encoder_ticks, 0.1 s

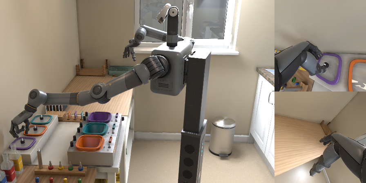R joints -9 85 23 107 -115 77 -138, 500 -446 1199, 1 0 -100, 88 -48 1, 96, tips 17 -13 122, 29 106 123, 6 107 125, -18 107 121. L joints 50 31 -20 33 8 -64 68, 722 501 987, 1 0 -100, -49 -87 0, 35, tips 17 -21 123, 26 -73 125, 6 -73 125, -13 -40 67. Torso joints 802. Base. Camera -369 1534 1767, 35 -86 -36, -93 -38 1
1940,3016,2314,3271,742,2920,477,96,17,-13,122,29,106,123,6,107,125,-18,107,121,2620,2404,1817,2424,2139,1324,2817,35,17,-21,123,26,-73,125,6,-73,125,-13,-40,67,802,0,0,2048

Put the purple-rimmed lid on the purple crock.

1942,3017,2312,3270,742,2920,477,96,17,-13,122,29,106,124,6,107,125,-18,107,121,2626,2390,1804,2376,2137,1360,2831,36,17,-21,123,26,-73,125,6,-73,125,-13,-40,67,802,0,0,2048
